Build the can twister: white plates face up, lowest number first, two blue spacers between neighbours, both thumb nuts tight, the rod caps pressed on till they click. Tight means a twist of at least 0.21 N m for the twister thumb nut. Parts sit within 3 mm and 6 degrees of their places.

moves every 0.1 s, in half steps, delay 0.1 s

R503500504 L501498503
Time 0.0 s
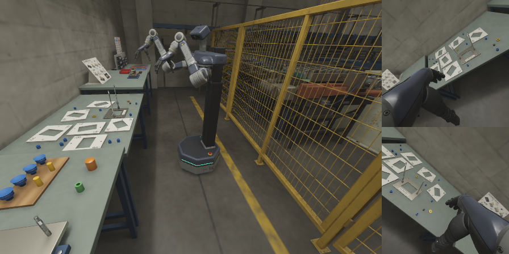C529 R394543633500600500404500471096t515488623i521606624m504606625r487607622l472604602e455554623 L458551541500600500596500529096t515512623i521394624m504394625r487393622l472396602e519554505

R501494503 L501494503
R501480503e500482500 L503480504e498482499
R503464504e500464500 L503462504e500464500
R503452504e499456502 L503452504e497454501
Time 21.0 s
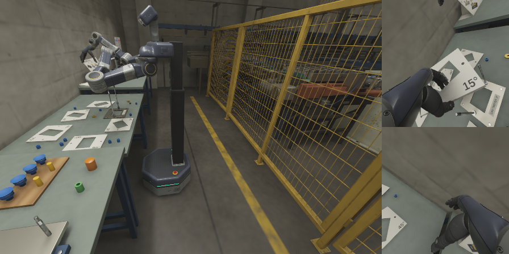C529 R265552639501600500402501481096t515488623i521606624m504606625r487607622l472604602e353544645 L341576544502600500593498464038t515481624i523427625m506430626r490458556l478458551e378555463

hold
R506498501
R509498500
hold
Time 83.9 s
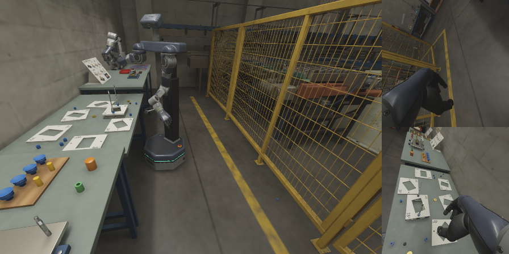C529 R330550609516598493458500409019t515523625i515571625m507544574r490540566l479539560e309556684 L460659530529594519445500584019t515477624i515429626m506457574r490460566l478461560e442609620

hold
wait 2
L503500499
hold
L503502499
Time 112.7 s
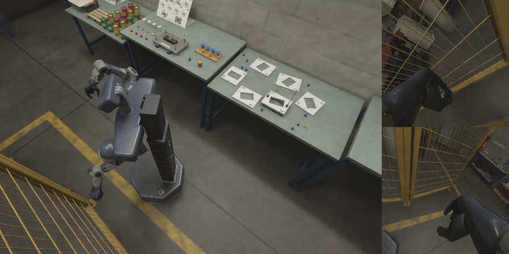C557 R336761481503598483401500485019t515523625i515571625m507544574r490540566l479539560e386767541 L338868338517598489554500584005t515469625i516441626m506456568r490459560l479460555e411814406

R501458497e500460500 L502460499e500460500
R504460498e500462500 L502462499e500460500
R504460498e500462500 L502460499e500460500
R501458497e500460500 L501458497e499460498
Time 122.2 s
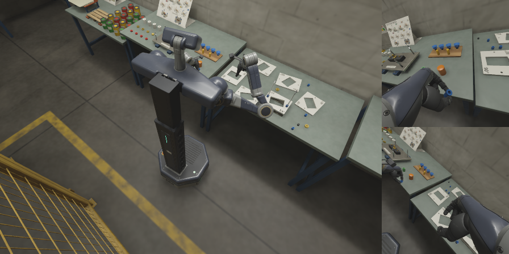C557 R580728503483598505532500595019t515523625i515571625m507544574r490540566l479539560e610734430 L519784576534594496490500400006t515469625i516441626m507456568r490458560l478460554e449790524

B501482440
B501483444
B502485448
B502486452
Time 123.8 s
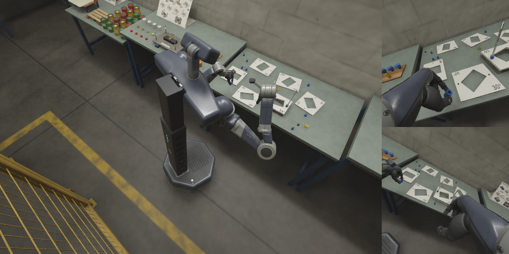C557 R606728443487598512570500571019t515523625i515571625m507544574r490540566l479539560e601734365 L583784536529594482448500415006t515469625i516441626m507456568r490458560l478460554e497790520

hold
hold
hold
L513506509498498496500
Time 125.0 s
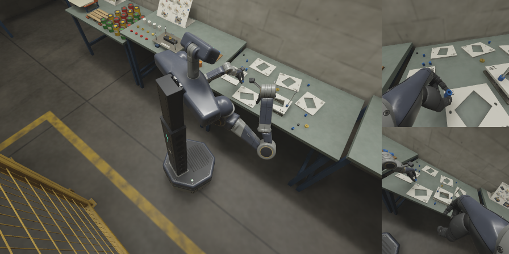C557 R606728443487598512570500571019t515523625i515571625m507544574r490540566l479539560e601734365 L613796553545586475453499412005t515469624i516441626m507456567r490458560l478460554e505786527

L594542556493494481500m500500498r500500498
L591540555492494482500t501491498l500499498
L586540553492492484500m500500499
L570542543495494485500
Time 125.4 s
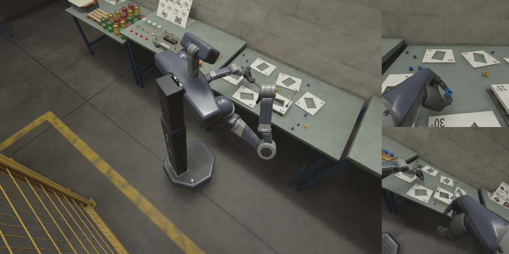C557 R606728443487598512570500571019t515523625i515571625m507544574r490540566l479539560e601734365 L634806565556578472457499410005t515469625i516442626m507456566r490458558l478459553e516780534

L552546531497496488500
L526542519499496494500
L508532507
L498520501t502492498i501508497
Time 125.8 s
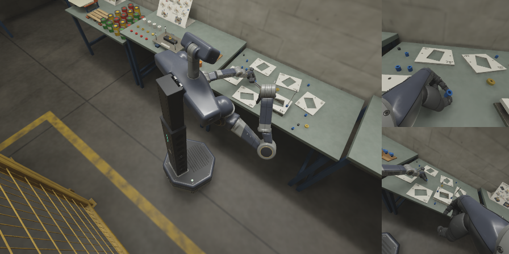C557 R606728443487598512570500571019t515523625i515571625m507544574r490540566l479539560e601734365 L644814571562574472459499409005t515469625i516442626m507456565r490458558l478459552e526773536

L497508499t501494498i500506498r500500501l501501501
Lm500500501l501501502
Lm500500502r500500502
hold
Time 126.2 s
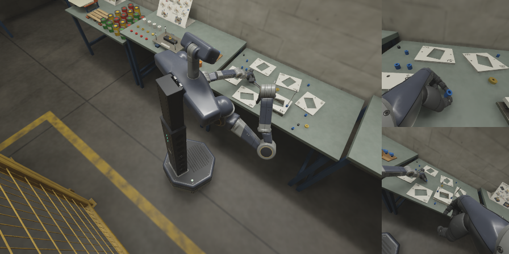C557 R606728443487598512570500571019t515523625i515571625m507544574r490540566l479539560e601734365 L644817571562573472459500409006t515469624i516442626m507456566r490458559l479459553e527773535

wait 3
L497498499
hold
L497498499
hold
L497498499
hold
L497504499499500498500
L497510499
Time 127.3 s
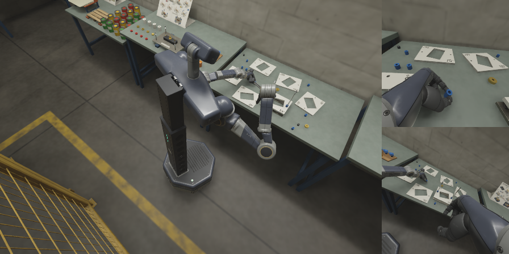C557 R606728443487598512570500571019t515523625i515571625m507544574r490540566l479539560e601734365 L644817571562573472459500409006t515469624i516442626m507456567r490458560l479460554e527773535

L497512499
L496510502
L496506502
hold
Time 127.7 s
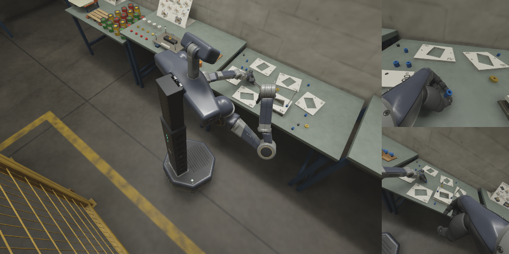C557 R606728443487598512570500571019t515523625i515571625m507544574r490540566l479539560e601734365 L644820571562573472459500409006t515469624i516442626m507456567r490458560l479460554e527773535

hold
Lt500495499i501505499m500500501
Lt500498500i500502500m500500501
Lt500501500i500499500m500500499
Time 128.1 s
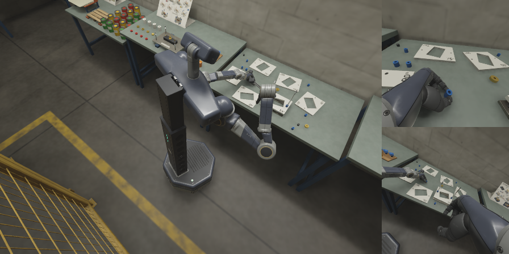C557 R606728443487598512570500571019t515523625i515571625m507544574r490540566l479539560e601734365 L644820571562573472459500409006t515469624i516441626m507456568r490458560l479460554e528773535

Lt500502500i500498500m500500499
Lt500503500i499497500
Lt500504500i499496500
Lt500508500i499489499m500501503r500500502l500500502
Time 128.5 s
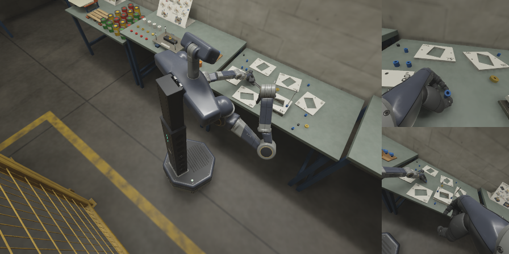C557 R606728443487598512570500571019t515523625i515571625m507544574r490540566l479539560e601734365 L644820571562573472459500409010t515472625i515439627m507456567r490458560l479460554e528773535

Lt500505500i500491499m500501505r500501504l500502503
Lt500502500m499500505r500501504
Lm499500502r500501503l501501503
L497496499m500500502
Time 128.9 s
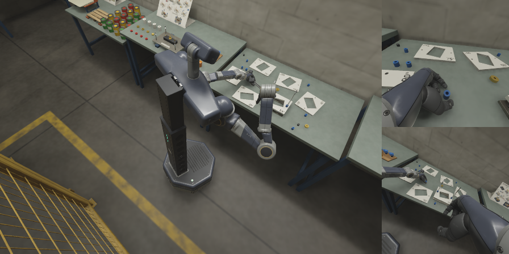C557 R606728443487598512570500571019t515523625i515571625m507544574r490540566l479539560e601734365 L644820571562573472459500409020t515478625i515430626m507457572r490459563l478461557e528773535

L497484499m500500502r500500502
L498470501i500501500l500500501
L498458501e495494513
L497452499
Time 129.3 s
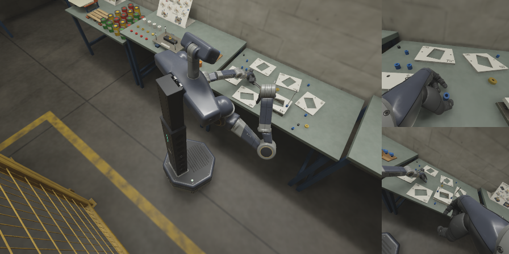C557 R606728443487598512570500571019t515523625i515571625m507544574r490540566l479539560e601734365 L644816571562573472459500409019t515477625i515429626m506457574r490459566l479461559e527773535

L497456499
L499468498
L499482498
L497492499
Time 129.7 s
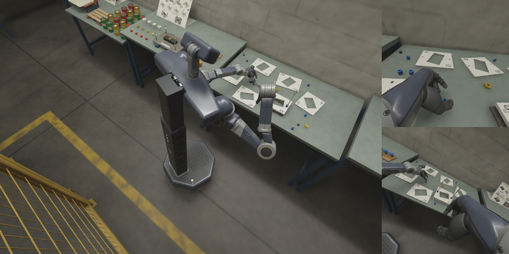C557 R606728443487598512570500571019t515523625i515571625m507544574r490540566l479539560e601734365 L644808571563573472459500409019t515477625i515430626m506457574r490459566l479461559e526772537

hold
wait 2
Rt500496500i500505501m499500504
Rt500486502i502515502m499502520
Rt500474501i505527501m498523542
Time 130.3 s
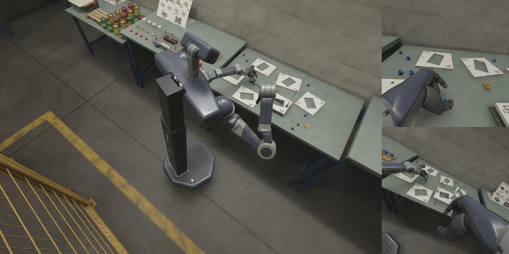C557 R606728443487598512570500571020t515522625i515572626m506544575r490540566l479539560e601734365 L644808571562573472459500409019t515477625i515430626m506457574r490459566l479461559e526772537

Rt500471498i504525498m498556544
Rt500479496i506518496m501555527
Rt500490497m502537506
Ri503507498m502515499
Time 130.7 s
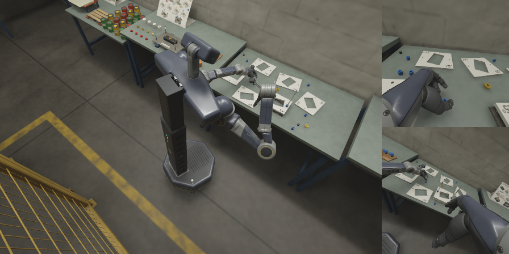C557 R606728443487598512570500571089t515492624i521599626m504592626r490540566l479539560e601734365 L644808571562573472459500409019t515477625i515430626m506457574r490459566l479461559e526772537

hold
hold
hold
hold
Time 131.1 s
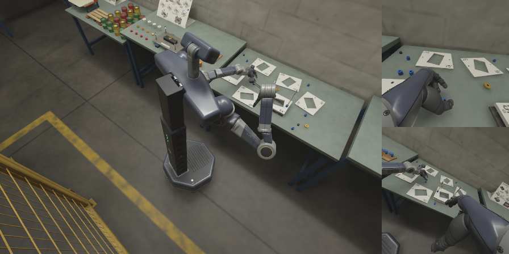C557 R606728443487598512570500571096t515488623i523605624m506606625r490540566l479539560e601734365 L644808571562573472459500409019t515477625i515430626m506457574r490459566l479461559e526772537

hold
R499514516499498498500t500512501i500493501m500493500e498498496 L478486501501504502500
R501532535499496498500t500518501i500488501m500487500e498496496 L457472502502506504500
R503548549498494496500t500516501i500487500m500487500e506508513 L435458503503510505500
R505560564498490496500t500507500i500489500m500488500e516522535 L419448502503512507500
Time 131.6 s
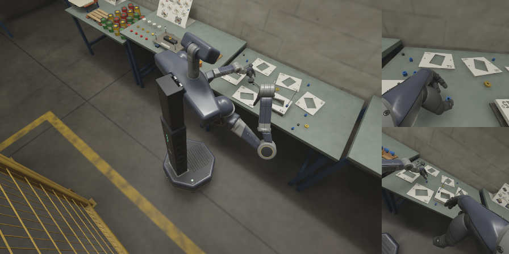C557 R607733448488599511569500573079t515502624i523595626m506597625r490540566l479539560e600734364 L638804571560574471457500410019t515477625i515430626m506457574r490459566l479461559e522774538

R507572578497488495500t500503500i501500500m500499500e521530545 L405438504503514507500
R509580586497490495500t500513500i500496501m500495500r500500499l500501499e522534552 L396434504504516509500
R510584588497490495500t500503500i500496500r499500500e519544561 L392430504505518511500
R508586589497488495500i500496500m500495500e515550566 L391430502505518511500
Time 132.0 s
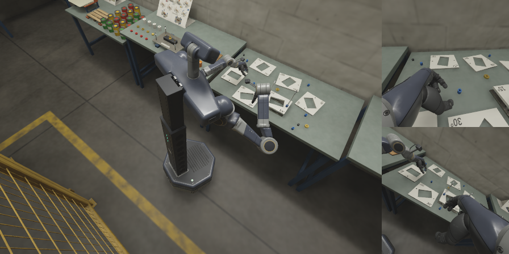C557 R609748463489599508563501577066t515509624i524590626m506591625r490540566l479539560e604739373 L620792572554578469449501414019t515477625i515430626m506457574r490459566l479461559e508779539

R508586589497488495500i500497499m500497500r500500501l500500501 L391430502507518510500
R510586588497488493500i500498500m500498500 L391428502507518510500
R510586588498488492500 L391428502506518508500
R510584588499488494500 L391428502506518508500
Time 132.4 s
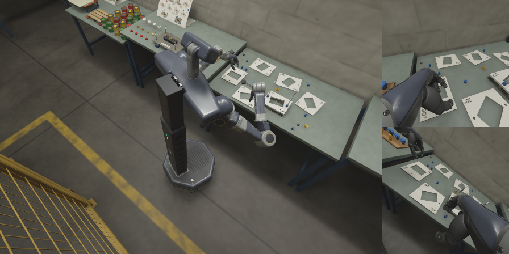C557 R612769485493600503555501584060t515510624i524585625m506585625r490540566l479539560e608748387 L593775572543584467438501422019t515477625i515430626m506457574r490459566l479461559e498780541

R510586588499488494500e505520564 L391428502507518510500
R510586588499488494500 L393430501507516510500
R511584585499488494500 L402436501506516508500e467470537
R510582584499490494500 L412444501504514509500
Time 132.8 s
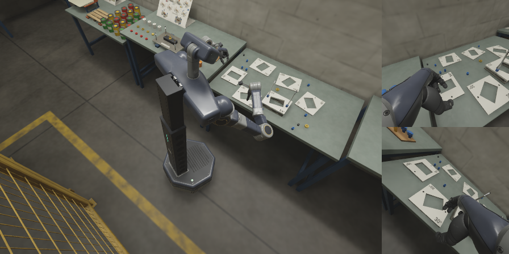C557 R614788504496600501546501589060t515509624i524584626m506585625r490540566l479539560e609753401 L569761573534588467429501430019t515477625i515430626m506457574r490459566l479461559e491777547

R508578569499492494500 L432454500503510507500
R506570552500492496500 L452466500503508505500e476474524
R504554529 L475482498e479482516
R502538508 L491494495
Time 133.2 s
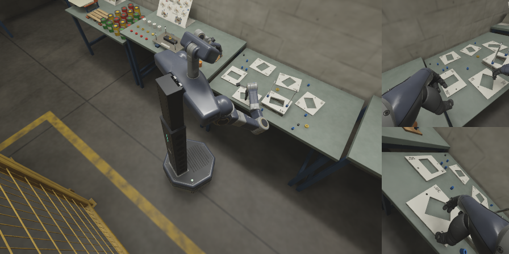C557 R616805518499600499540501592060t515509624i524584626m506585625r490540566l479539560e607757415 L556752574528591468424500435019t515477625i515430626m506457574r490459566l479461559e485771553

R502522499 L498496496500502500500
R502508499
R499502498
hold
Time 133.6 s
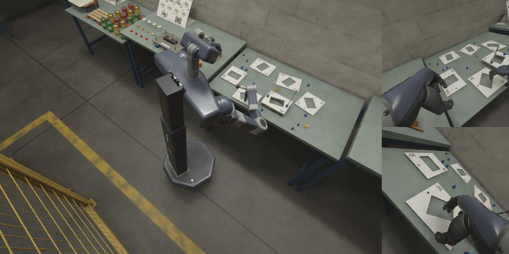C557 R616809519500600500540500592060t515509624i524584626m506585625r490540566l479539560e605759416 L556752574527591468424500436019t515477625i515430626m506457574r490459566l479461559e484770554

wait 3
L500500496
R500498496
L500498496
hold
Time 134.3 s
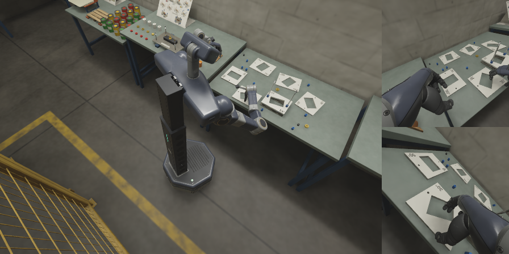C557 R616809519500600500540500592060t515509624i524584626m506585625r490540566l479539560e605759416 L556752574527591467424500436019t515477625i515430626m506457574r490459566l479461559e484771553

hold
hold
R499516498499500498500
R501532497
R498540496e494510501
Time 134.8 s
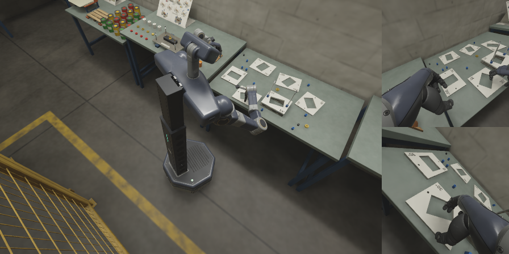C557 R617810519500600500540500591060t515509624i524584626m506585625r490540566l479539560e605760416 L556752573527591467424500436019t515477625i515430626m506457574r490459566l479461559e484771554

R500540496
R499534498
R499526498
R499516498
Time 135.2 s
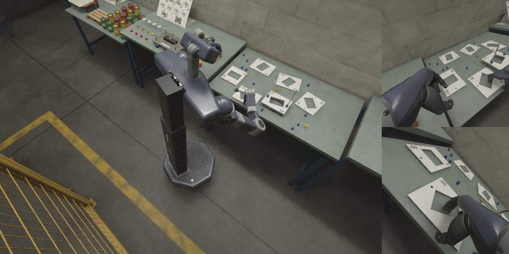C557 R617819519500600499540500592060t515509624i524584626m506585625r490540566l479539560e603762416 L556752573527591467424500436019t515477625i515430626m506457574r490459566l479461559e484771554

hold
R498504496
hold
hold
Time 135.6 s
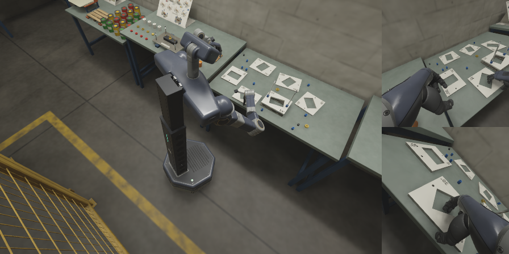C557 R617821519500600500540500592059t515509624i523584626m506585625r490540566l479539560e602763416 L556752573527591467424500436019t515477625i515430626m506457574r490459566l479461559e484771554

Rt500505500i500495500m500495500
hold
Rt500505500m500495500
Rt500505500i500495500m500495500
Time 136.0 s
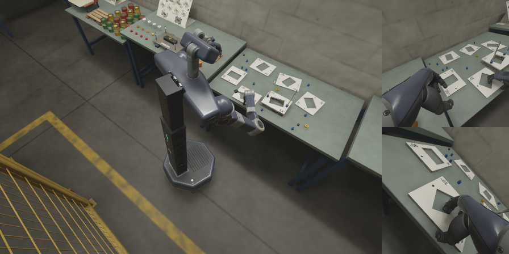C557 R617821519500600500540499592055t515512624i524582626m506581625r490540566l479539560e602763416 L556752573527591467424500436019t515477625i515430626m506457574r490459566l479461559e484771554

Ri500495500m500495500
Rt500504500m500495500
Rt500504500i500495500m501500500
Rt500499500i500495500m500501500
Ri500494500
Rt500499500i500494500
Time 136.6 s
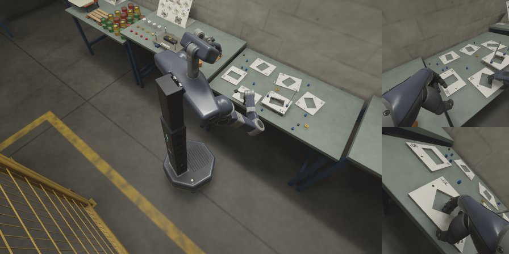C557 R617821519500600500540500592047t515515624i524578626m507577625r490540566l479539560e602763416 L556752573527591467424500436019t515477625i515430626m506457574r490459566l479461559e484771554

Ri500494500
Ri500493499
Ri500493499
Ri500493500
Rt500506500i499497500m500497500r500500499l500500499
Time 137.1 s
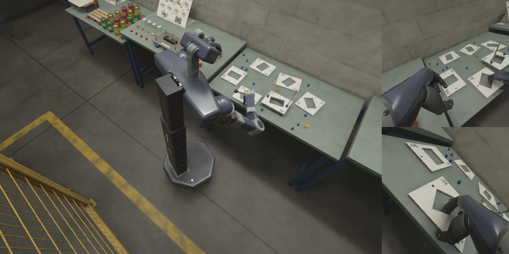C557 R617821519500600500540499591045t515514624i524571625m506578625r490540566l479539560e602763416 L556752573527591467424500436019t515477625i515430626m506457574r490459566l479461559e484771554

Rt501519497i499492498m500491498r500500497l500500498
Rt502530493i498487496m500487496l501500497
Rt503532492i498485496m500486496r500500497
R500492496t503532491i498483495m499484495r500500497l501501497
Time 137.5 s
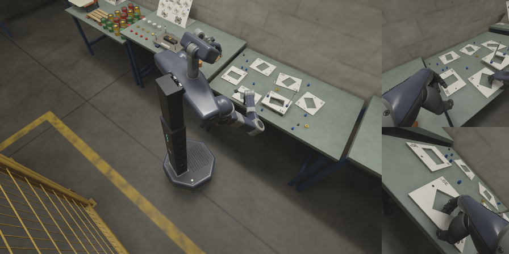C557 R616821519500600500540500592040t515517624i524570625m506575625r490540564l479539558e602763416 L556752573527591467424500436019t515477625i515430626m506457574r490459566l479461559e484771554

R500474496r500500497
R501454497t502528493i498484496m499486496r500500497l500500498
R500442500t502530492i498483495m500485495r500500497l500500498e516474501
R499430503502494499500t503531491i498482495m500484495l500500498e521466503
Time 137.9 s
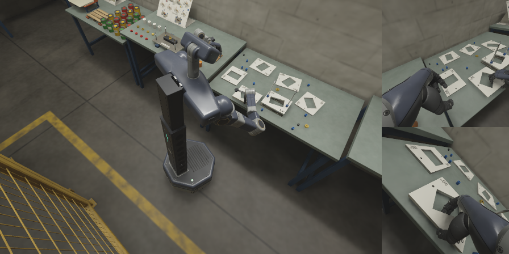C557 R617818519500600499540501591039t515518624i524570625m506575625r490540561l479540555e603762416 L556752574527591467424500436019t515477625i515430626m506457574r490459566l479461559e484771554

R501420506502484499500r500501498l500501498e524462504
R503410507502474499500r500501498l500501498e527454505
R506398508502470499500e527446510
R511390504502470499500e524446509
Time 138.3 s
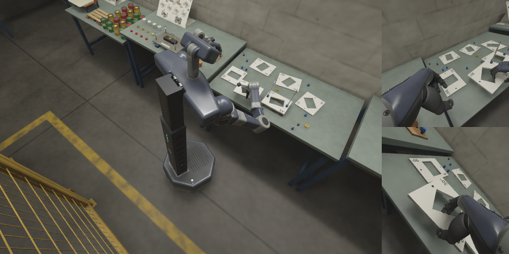C557 R617800520501600500530500595039t515518624i524570625m507575625r490541558l478541552e609753417 L556752573527591467424500436019t515477625i515430626m506457574r490459566l479461559e484771554

R515390495503470501500r499501499l500501499e521446508
R521392488503470501500
R526392484502472499500
R536398477500472500500r500502499
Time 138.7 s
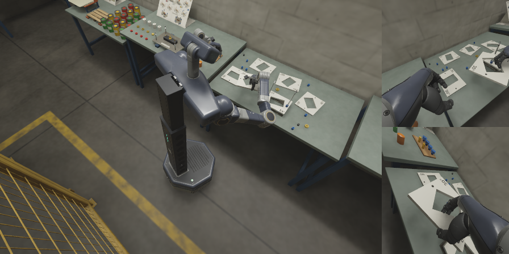C557 R621776520501600501507499600039t515518624i524570626m507575625r490541556l478542551e613741418 L556752574527591467424500436019t515477625i515430626m506457574r490459566l479461559e484770554

R548408471501470502500
R566426465503486501500e509456496
R583448460502516499500
R594470455502534499500
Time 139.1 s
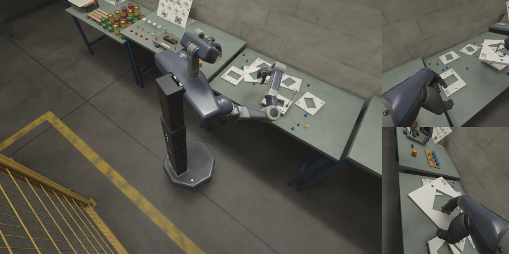C557 R631757515500600501489499599039t515518624i524570626m507575625r490543556l478542551e616731418 L556752574527591467424500436019t515477625i515430626m506457574r490459566l479461559e484771554

R598490455502540499500
R599502457502540499500
R599506457502538499500e502488486
R592508460502536499500
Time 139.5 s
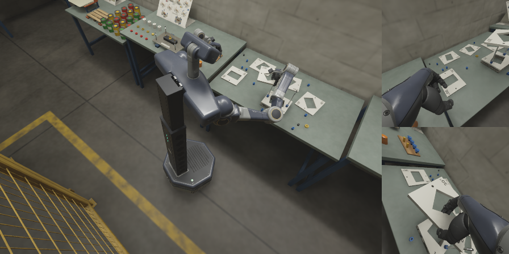C557 R653754505501600501517499598039t515518624i524570626m507575625r490543556l478542551e617728414 L556752573527591467424500436019t515477625i515430626m506457574r490459566l479461559e484771554

R582510462502532499500
R559516471501524497500
R528524485
R506524495
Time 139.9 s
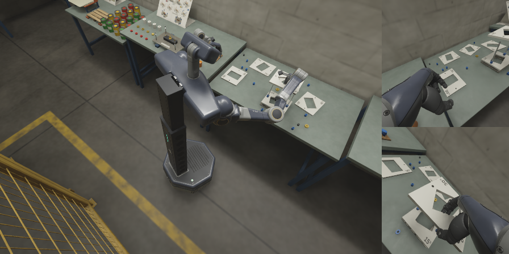C557 R670756498501600501538498592039t515518624i524570626m507575625r490543556l478542551e617726413 L556752573527591467424500436019t515477625i515430626m506457574r490459566l479461559e484771554

R499512498502500499500
R497502499
R499500498
R497500499
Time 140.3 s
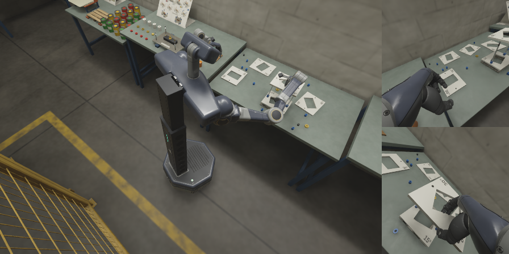C557 R673761497501600501541498591039t515518624i524570626m507575625r490543556l478542551e617729412 L556752573527591467424500436019t515477625i515430626m506457574r490459566l479461559e484771554

R497500499
hold
hold
hold
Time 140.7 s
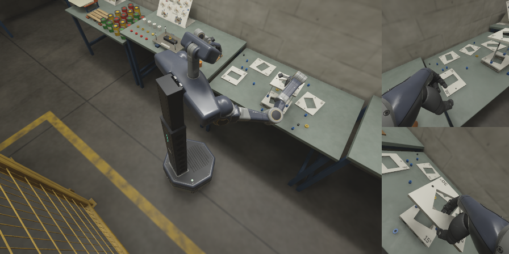C557 R673761497501600501541498591039t515518624i524570626m507575625r490543556l478542551e617729413 L556752573527591467424500436019t515477625i515430626m506457574r490459566l479461559e484771554

hold
hold
R497496497
hold
R497496497502500499500
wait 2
R496504500504502498500
R495510503
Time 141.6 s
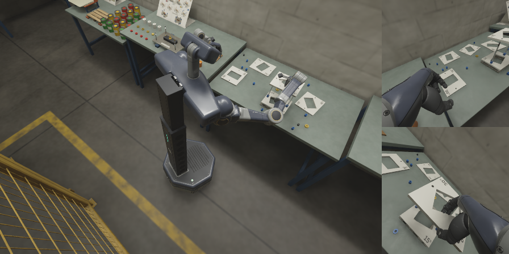C557 R672761497501600502541498591039t515518624i524570626m507575625r490543556l478542551e617729412 L556752573527591467424500436019t515477625i515430626m506457574r490459566l479461559e484771554

R496510502
R497508499
R499508498
R497508499
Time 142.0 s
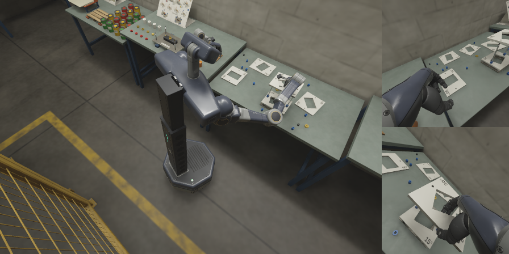C557 R672764498502600503542497591039t515518624i524570626m507575625r490543556l478542551e616731412 L556752573527591467424500436019t515477625i515430626m506457574r490459566l479461559e484771554

hold
R497498497
hold
Rt504531492m499484495
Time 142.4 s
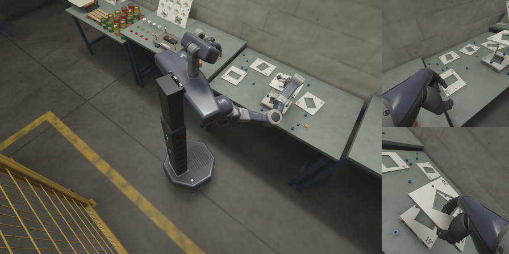C557 R672765498502600503542497591039t515518624i524570626m507575625r490543556l478542551e616732412 L556752573527591467424500436019t515477625i515430626m506457574r490459566l479461559e484771554

R499498498
R499506498
R497514499
R497516497
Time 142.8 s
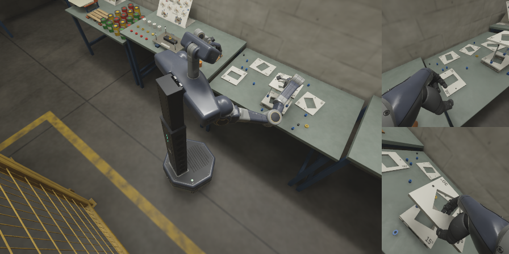C557 R672766498502600503542497591039t515518624i524570626m506575625r490543556l478542551e616732412 L556752573527591467424500436019t515477625i515430626m506457574r490459566l479461559e484771554

R498514496
R498510496
R497508499e500498500
R498502501
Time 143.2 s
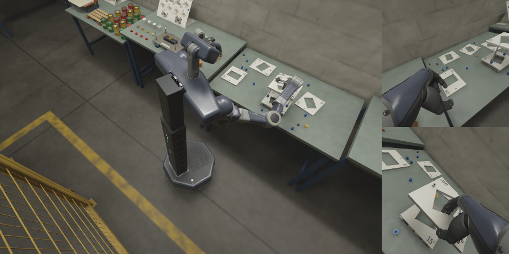C557 R672770498502600503542497591039t515518624i524570626m506575625r490543556l478542551e616735411 L556752573527591467424500436019t515477625i515430626m506457574r490459566l479461559e484771554

R500498500
R496498500
R495498498
R496496495502500499500
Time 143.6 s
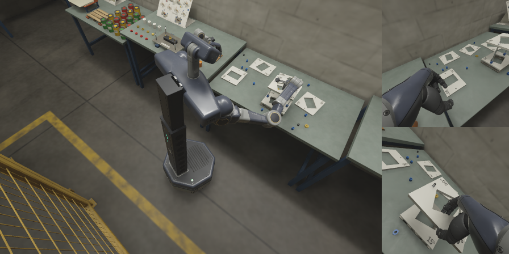C557 R672771498502600503542497591039t515517624i524569625m506574625r490543556l478542551e616734411 L556752573527591467424500436019t515477625i515430626m506457574r490459566l479461559e484771554

R497496493
R499498494
R503498497
R499498498
